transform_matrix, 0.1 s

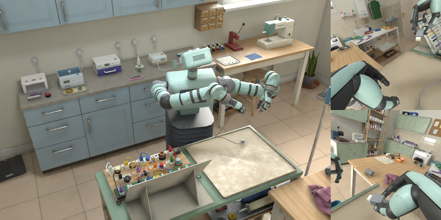R 516 181 299, -25 46 -85, 81 59 8, 6, tips 13 26 104, 13 52 105, 5 38 52. L 430 333 243, 0 -51 -86, -100 0 0, 16, tips 13 -19 105, 12 -59 105, 5 -36 62. Base. Camera 1960 -446 1320, -83 11 -55, 15 99 -2
right matrix: -0.536 0.806 -0.249 0.516 0.666 0.586 0.461 0.181 0.518 0.081 -0.852 0.299; gripper: 0.006; thumb: 0.013 0.026 0.104; index: 0.013 0.052 0.105; middle: 0.005 0.038 0.052
left matrix: 0.001 -1.000 0.003 0.430 -0.862 -0.003 -0.506 0.333 0.506 -0.002 -0.862 0.243; gripper: 0.016; thumb: 0.013 -0.019 0.105; index: 0.012 -0.059 0.105; middle: 0.005 -0.036 0.062
base: 0.000 0.000 0.000

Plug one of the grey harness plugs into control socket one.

right matrix: -0.697 0.683 -0.216 0.516 0.601 0.722 0.342 0.173 0.390 0.109 -0.914 0.321; gripper: 0.000; thumb: 0.014 0.035 0.102; index: 0.014 0.045 0.103; middle: 0.005 0.038 0.053
left matrix: 0.001 -1.000 0.003 0.430 -0.863 -0.003 -0.505 0.334 0.505 -0.002 -0.863 0.243; index: 0.012 -0.059 0.106; middle: 0.005 -0.037 0.062
